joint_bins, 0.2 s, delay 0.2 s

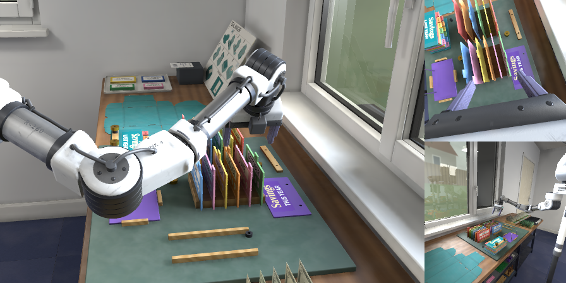R joints 42 67 -66 89 87 -90 -46, 808 97 201, 3 51 -86, 100 -4 2, 92. Torso joints 671. Base. Camera 540 -859 627, 17 90 -40, 98 -18 2

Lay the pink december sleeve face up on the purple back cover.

135 116 120 146 120 130 135 70 128 128 128 128
